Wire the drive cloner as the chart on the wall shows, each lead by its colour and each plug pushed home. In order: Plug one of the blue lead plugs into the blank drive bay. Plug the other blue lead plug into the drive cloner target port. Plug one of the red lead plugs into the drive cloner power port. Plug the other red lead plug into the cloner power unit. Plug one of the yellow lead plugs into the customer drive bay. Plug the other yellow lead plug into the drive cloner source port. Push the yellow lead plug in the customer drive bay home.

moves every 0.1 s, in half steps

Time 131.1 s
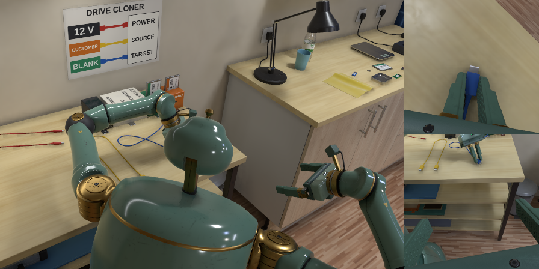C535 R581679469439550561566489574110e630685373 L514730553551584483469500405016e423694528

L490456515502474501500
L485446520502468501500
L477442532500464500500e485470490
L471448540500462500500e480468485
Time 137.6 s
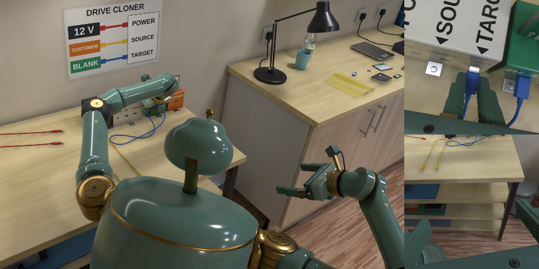C535 R581679469439550562566489574110e630685373 L470722602467585541578500563016e436681529

L496500500
L500500494
L505500487
L510498485
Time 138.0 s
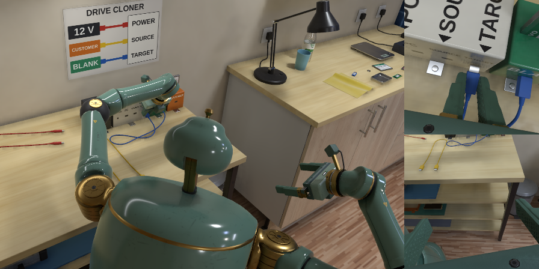C535 R580679470439550561566489574110e630685373 L470722601466584542578500563016e435681529

L508496490
L504498495
hold
hold
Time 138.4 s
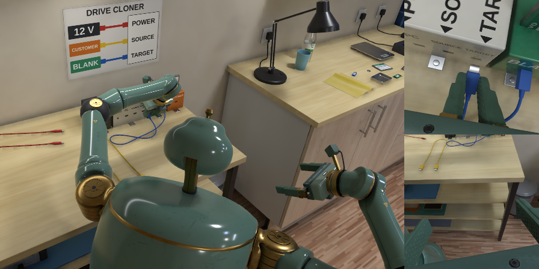C535 R581679469439550561566489574110e630685373 L471722600466584542578500563016e435680529

hold
L497502501
L495504502500502500500
L493504506
L493500508
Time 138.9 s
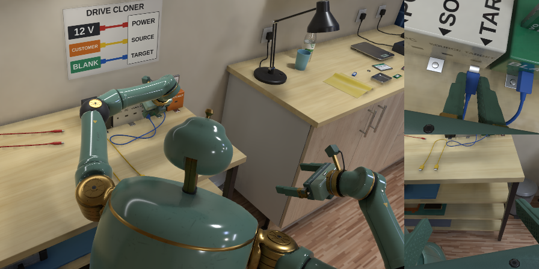C535 R581679469439550561566489574110e630685373 L470723601467584542578500562016e435681529

L493498508
L493498508
L493498508
L493498508
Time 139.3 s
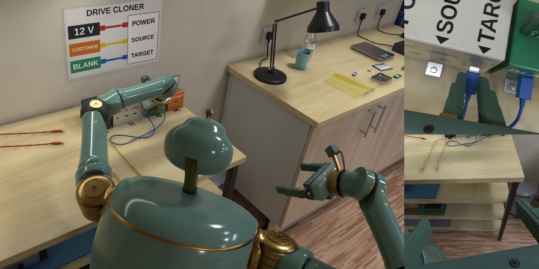C535 R581679469439550562566489574110e630685373 L469723602467585542578500562016e435681529

L490498509
L488498513
L486496514
L485496516
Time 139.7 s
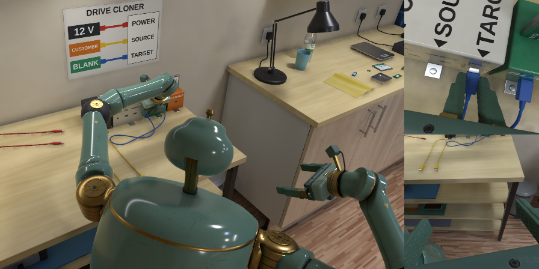C535 R581679469439550562566489574110e630685373 L469723603468585541578500562016e436682529

L488496513
L493498508
L494498504
L497498501
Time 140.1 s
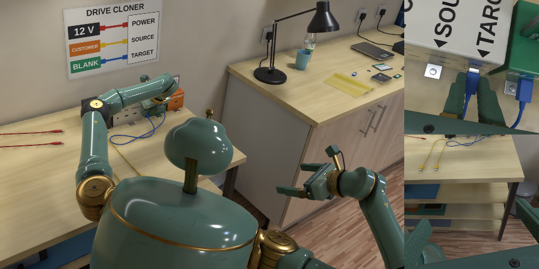C535 R581679469439550562566489574110e630685373 L469723603467585541578500562016e435682529

hold
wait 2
L495496502
L493496506
L491496507
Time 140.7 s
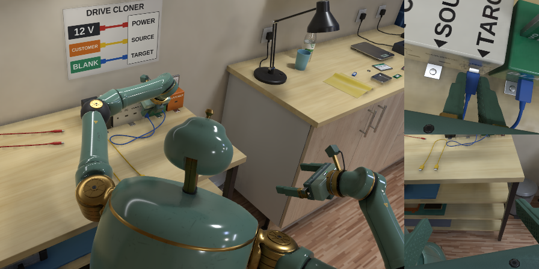C535 R581679469439550562566489574110e630685373 L469723603467585541578500562016e435681529

L489496511
L486496514
L484496517
hold
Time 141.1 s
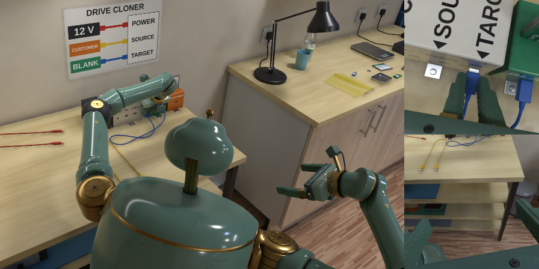C535 R581679469439550562566489574110e630685373 L469723603468586540578500562016e436682529

L488496513
L490498509
L494498504
L495498502
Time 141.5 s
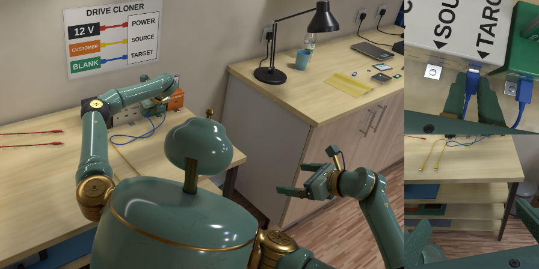C535 R581679469439550562566489574110e630685373 L469723603468585541578500562016e435682529

L498498499
hold
hold
hold
L496496499496500499500
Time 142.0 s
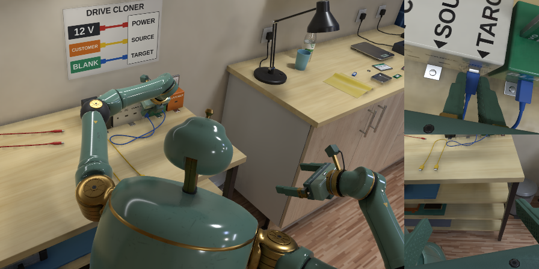C535 R581679469439550561566489574110e630685373 L469723603467585542578500562016e435681529

L498496499491500494500
L498494499487498490500
L498494499487498488500
L499494497487500488500
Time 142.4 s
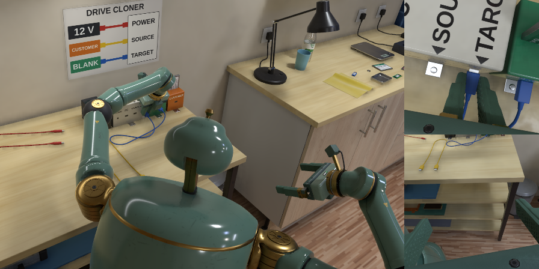C535 R581679469439550561566489574110e630685373 L469723603474591533578500562016e437681530

L499496497487500488500
L498496499488498491500
L495496502
L493498506
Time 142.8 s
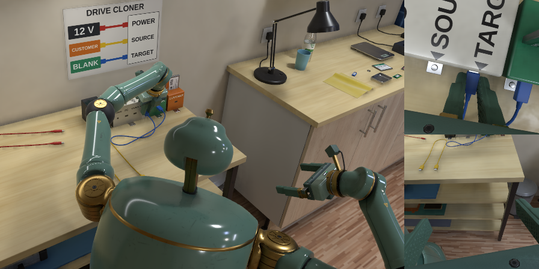C535 R581679469439550562566489574110e630685373 L469722603479594527578500562016e439681530

L490498509
L488498513
L488498514
L490498509
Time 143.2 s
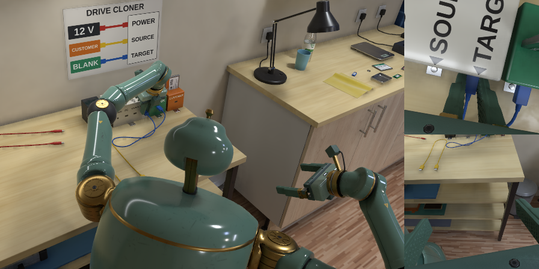C535 R581679469439550562566489574110e630685373 L468722604479594525578501562016e440681530

L494500504
L497500501
L499500497
L499500497
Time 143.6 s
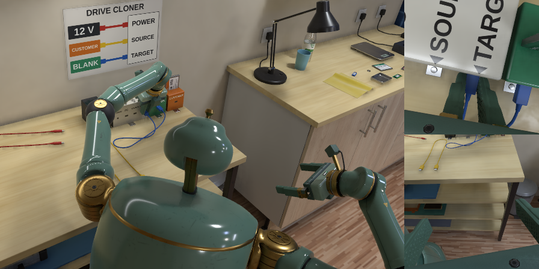C535 R581679469439550561566489574110e630685373 L468722604478594527578500562016e439681530

hold
L499498497
hold
hold
L499498497500500500520
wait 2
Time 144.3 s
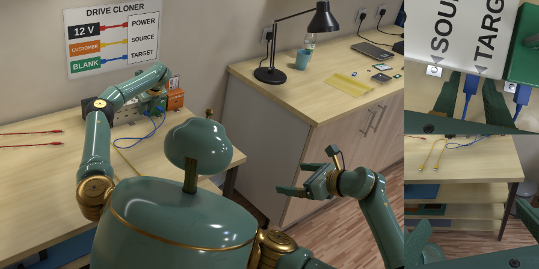C535 R581679469439550561566489574110e630685373 L468722604478594527578500562030e439681530

hold
L503494497
L506480491
L514466482
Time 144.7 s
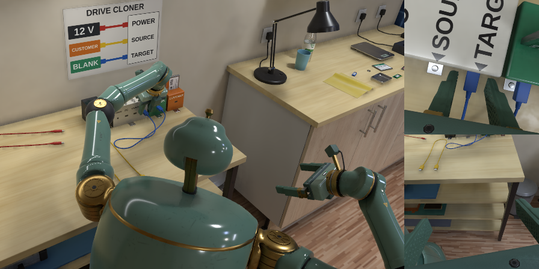C535 R581679469439550561566489574110e630685373 L469721603478594527578500562036e439680530

L519458473
L528460462
L541464447
L546470439
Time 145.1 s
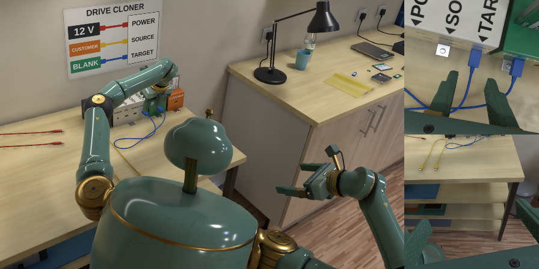C535 R581679469439550561566489574110e630685373 L473714597478594528578500562036e438675528

L546472439
L540478449
L528484464
L515490478
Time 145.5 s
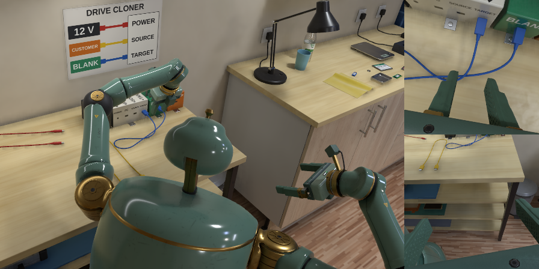C535 R581679469439550561566489574110e630685373 L483708585478593528578500562036e438671527

L506496490
hold
hold
hold
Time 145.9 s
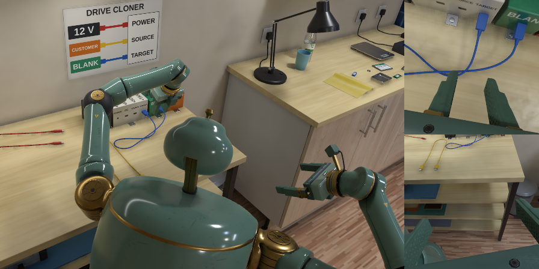C535 R581679469439550561566489574110e630685373 L484708584478594527578500562036e439670526

B498502504
B492507517
B484513536
L493498497 B476518551
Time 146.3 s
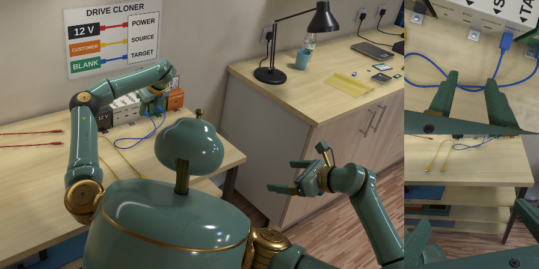C535 R571679472435550557561489579110e627685378 L466708579476594526574501567036e429670521

B473521557
B474520554
B480516542
B489509523
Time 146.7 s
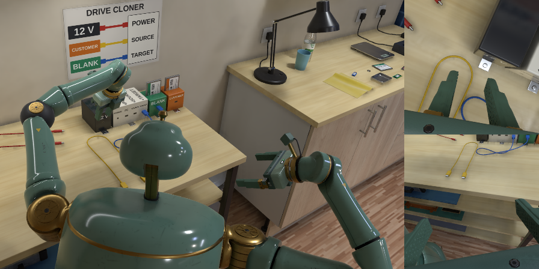C535 R551679474428550548550489586110e619685389 L434708567474594523565500576036e401671502

hold
hold
hold
hold
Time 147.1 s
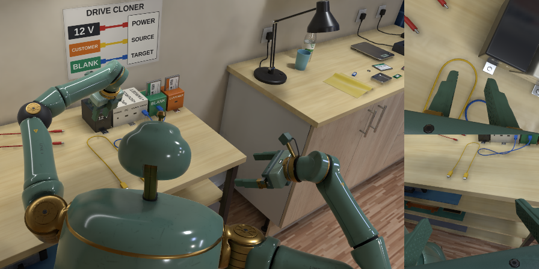C535 R550679474428550547549489586110e618685390 L431708566473594522564500577036e399671500

L494500498500508500500
L493502497503516499500
L484504496503524499500
L481504494503532499500
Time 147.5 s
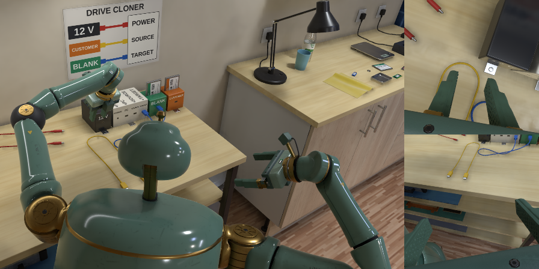C535 R550679474428550547549489586110e618685390 L429709565476593527573499568036e395672499

L478504496503536499500
L478504496505538498500
L478504496505540498500
L479504494505540498500
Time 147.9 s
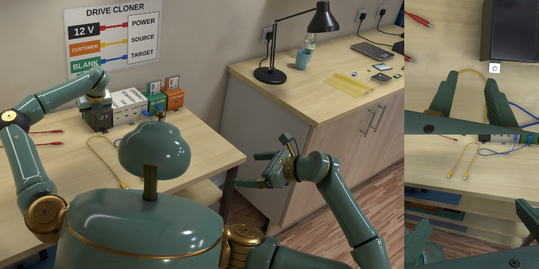C535 R550679474428550547549489586110e618685390 L424710565486592536589496545036e385675494

L479504494503538499500
L477504493504538500500
L477504493505538498500
L477504493503538497500
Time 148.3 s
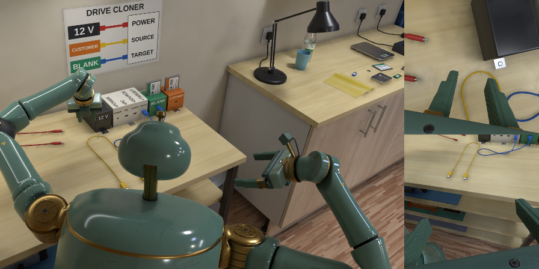C535 R550679474428550547549489586110e618685390 L420711563497591541598494519036e376679489

L480504492503540497500
L480506492504540500500
L480504492504538500500
L480504492503538497500
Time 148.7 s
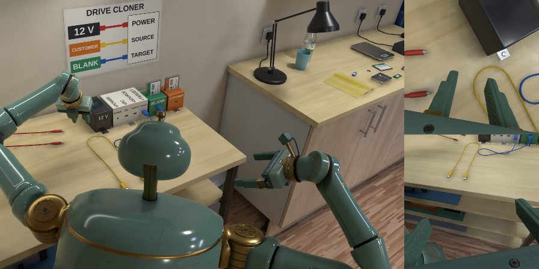C535 R550679474428550547549489586110e618685390 L416712562510590543599494490036e370683483

L480504492503538497500
L478504491505538498500
L478504491504538500500
L478504491504540500500
